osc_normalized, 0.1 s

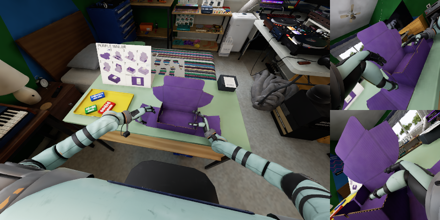R 451 -82 74, 20 98 -2, 97 -20 11, 74, tips 17 -2 106, 17 82 106, 6 88 105. L 388 158 120, 26 -44 -86, -72 51 -48, 64, tips 13 -1 104, 18 -77 105, 3 -78 105. Base. Head 10 52. Camera 89 13 641, 57 11 -82, 17 -98 -1

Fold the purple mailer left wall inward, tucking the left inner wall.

[0.002, 0.005, -0.002, 0.000, 0.000, 0.000, -0.92, 0.000, 0.000, 0.000, 0.000, 0.006, -0.003, 0.000, 0.009, -0.006, 0.056, 0.088, -0.017, -0.049, 0.067, 0.072, -0.57, 0.000, 0.000, 0.000, 0.000, 0.000, 0.000, 0.000, 0.000, 0.000, 0.000, 0.000, 0.000, 0.000, 0.000]
